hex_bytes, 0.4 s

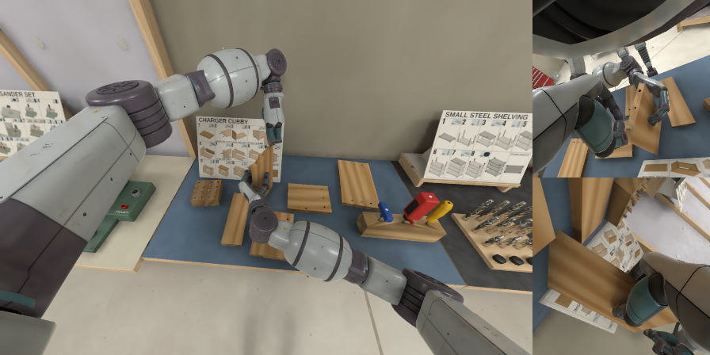R -18 516 522, 43 -1 90, -90 1 43, 11, tips 22 40 153, 31 71 154, 8 72 154. L 17 393 573, -1 100 1, -21 -1 98, 0, tips 24 -48 133, 27 -68 136, 9 -54 93. Base. Head 5 46. Camera 1437, 0 72 70, 100 0 0

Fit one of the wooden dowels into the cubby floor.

800800800800800800FFF80080080080080080080080080080B8098587FE7FF81CFFF8197867C581F8737C78008017D7800800800800800
